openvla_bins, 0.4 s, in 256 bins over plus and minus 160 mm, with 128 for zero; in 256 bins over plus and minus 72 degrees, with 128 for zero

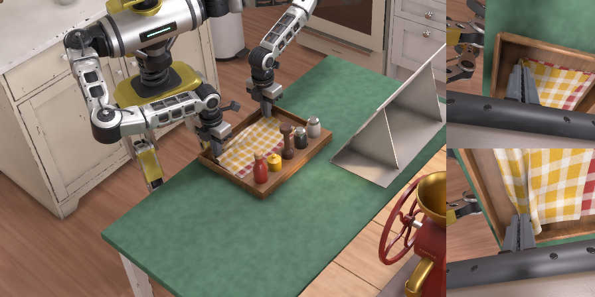R -18 10 1923, 13 74 66, 71 40 -58, 2. L 138 -114 2031, 12 73 67, 71 40 -57, 2. Base. Camera 1320, -12 -74 -67

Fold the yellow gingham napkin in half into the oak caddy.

127 129 130 128 128 128 4 127 129 130 128 128 128 6 128 128 128
